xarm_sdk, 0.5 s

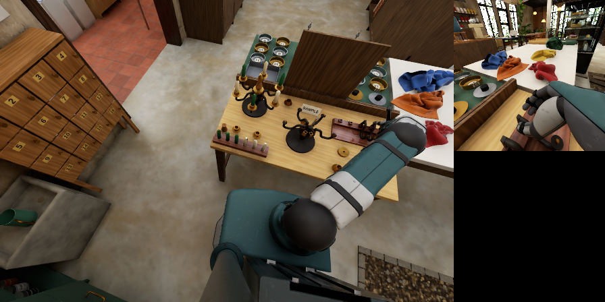R 670 -521 104, 67 10 -74, 3 -99 -10, 24, tips 15 27 125, 24 66 125, 7 66 125. Base. Camera 1 183 886, 43 8 -90, 17 -98 0
arm.set_servo_cartesian([669.7, -521.4, 103.6, -172.0, -41.7, -3.4])
arm.set_gripper_position(214)
arm.move_thumb(14.9, 27.0, 124.5)
arm.move_index(24.3, 66.0, 125.1)
arm.move_middle(6.5, 66.5, 125.2)
base.move(0.0, 0.0, 0.0)

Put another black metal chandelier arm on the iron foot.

arm.set_servo_cartesian([667.2, -531.0, 88.4, -171.2, -45.7, -6.9])
arm.set_gripper_position(218)
arm.move_thumb(14.8, 27.0, 124.5)
arm.move_index(24.3, 66.7, 125.2)
arm.move_middle(6.4, 66.6, 124.6)
base.move(-0.1, 0.0, 0.0)
